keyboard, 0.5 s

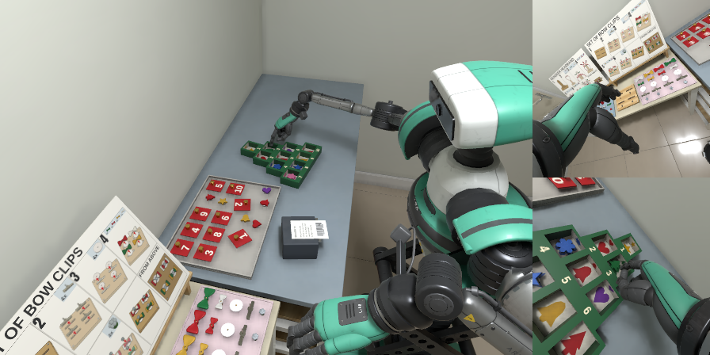R 81 879 1291, 13 99 -1, -99 13 4, 0, tips 32 78 95, 29 110 122, 5 40 64, -10 37 59, -22 38 55. L 103 567 267, 1 100 0, 100 -1 -9, 96, tips 15 12 123, 21 -106 124, 4 -106 125, -13 -107 122, -28 -104 102. Base. Camera 928, 0 64 77, 100 0 0

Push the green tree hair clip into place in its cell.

R> d2 r9 index 0 1 -1
